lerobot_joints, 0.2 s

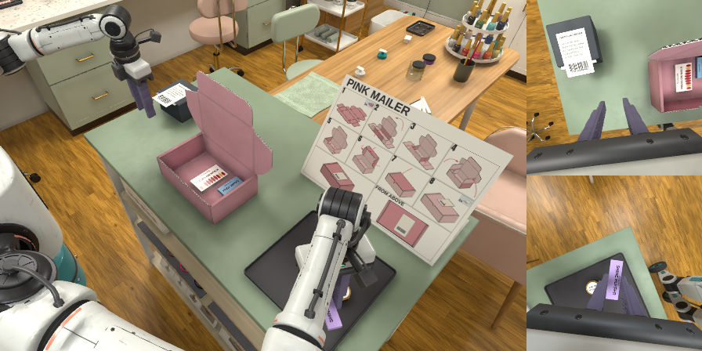R joints 69 74 -67 94 80 -99 144, 416 -490 79, -8 -11 -99, -80 60 0, 27. L joints 83 40 -73 88 83 -101 42, 524 226 136, 4 0 -100, -8 -100 0, 40. Torso joints 387. Base. Camera 107 -594 776, 51 45 -74, 66 -75 0
{"right_j1.pos": 68.7, "right_j2.pos": 74.5, "right_j3.pos": -66.9, "right_j4.pos": 93.8, "right_j5.pos": 79.9, "right_j6.pos": -99.5, "right_j7.pos": 144.1, "right_grip.pos": 21, "left_j1.pos": 83.5, "left_j2.pos": 40.1, "left_j3.pos": -72.6, "left_j4.pos": 88.3, "left_j5.pos": 82.7, "left_j6.pos": -101.3, "left_j7.pos": 41.6, "left_grip.pos": 32, "t1.pos": 386.5, "forward.pos": 0.0, "left.pos": 0.0, "turn_left.pos": 0.0}

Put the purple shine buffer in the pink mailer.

{"right_j1.pos": 69.1, "right_j2.pos": 73.5, "right_j3.pos": -66.6, "right_j4.pos": 95.4, "right_j5.pos": 80.0, "right_j6.pos": -100.2, "right_j7.pos": 143.0, "right_grip.pos": 10, "left_j1.pos": 83.4, "left_j2.pos": 40.2, "left_j3.pos": -72.6, "left_j4.pos": 88.3, "left_j5.pos": 82.7, "left_j6.pos": -101.2, "left_j7.pos": 41.6, "left_grip.pos": 32, "t1.pos": 386.6, "forward.pos": 0.0, "left.pos": 0.0, "turn_left.pos": 0.0}
